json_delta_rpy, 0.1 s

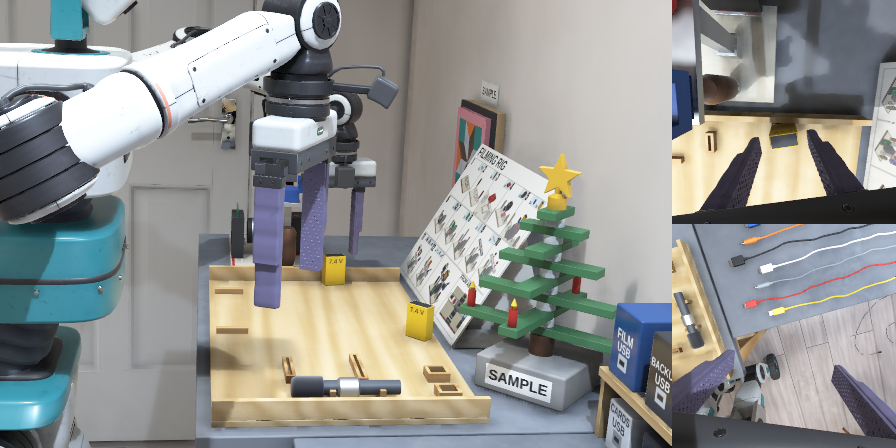R 329 -389 252, 0 0 -100, -42 -91 0, 128. L 498 354 79, 0 0 -100, 99 16 0, 60. Base. Camera 219 -1315 535, 16 96 -24, 99 -15 5

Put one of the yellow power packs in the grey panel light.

{"left": {"position": {"x": -0.5, "y": 0.6, "z": -5.2}}}
